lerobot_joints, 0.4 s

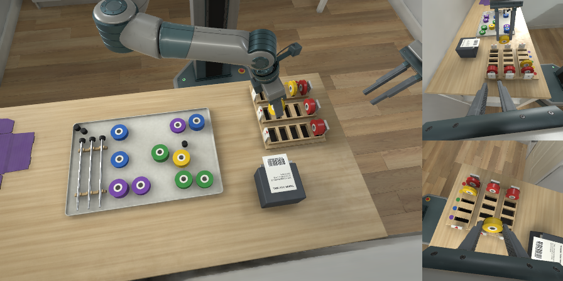R joints 93 22 -91 94 -83 68 -23, 630 36 119, 4 37 -93, 100 5 7, 55. L joints 93 57 -92 79 -51 71 -67, 682 314 166, 9 -66 -74, -99 -12 0, 28. Torso joints 650. Base. Camera 1021 -265 786, -42 10 -90, 20 98 2
{"right_j1.pos": 92.6, "right_j2.pos": 22.1, "right_j3.pos": -91.3, "right_j4.pos": 94.1, "right_j5.pos": -83.3, "right_j6.pos": 68.1, "right_j7.pos": -22.6, "right_grip.pos": 43, "left_j1.pos": 93.0, "left_j2.pos": 57.0, "left_j3.pos": -92.2, "left_j4.pos": 79.3, "left_j5.pos": -50.7, "left_j6.pos": 71.0, "left_j7.pos": -67.3, "left_grip.pos": 22, "t1.pos": 650.3, "forward.pos": 0.0, "left.pos": 0.0, "turn_left.pos": 0.0}

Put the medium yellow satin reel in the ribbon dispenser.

{"right_j1.pos": 80.1, "right_j2.pos": 22.2, "right_j3.pos": -85.4, "right_j4.pos": 96.8, "right_j5.pos": -87.0, "right_j6.pos": 47.7, "right_j7.pos": -18.1, "right_grip.pos": 35, "left_j1.pos": 93.0, "left_j2.pos": 57.0, "left_j3.pos": -92.2, "left_j4.pos": 79.2, "left_j5.pos": -50.7, "left_j6.pos": 71.1, "left_j7.pos": -67.3, "left_grip.pos": 22, "t1.pos": 650.1, "forward.pos": 0.0, "left.pos": 0.0, "turn_left.pos": 0.0}
